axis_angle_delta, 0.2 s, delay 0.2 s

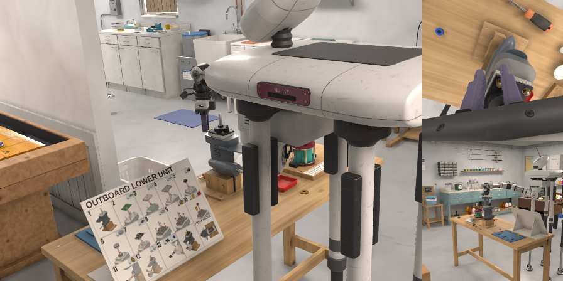R 793 -245 278, 0 0 -100, 62 -78 0, 22. Base. Camera -610 892 858, 73 -60 -33, -65 -75 -7

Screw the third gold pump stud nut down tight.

position: -0.4 -1.0 0.1; rotation: -0.05 -0.73 -0.69 0.1; gripper: 1.6
base: 0.0 0.0 0.0
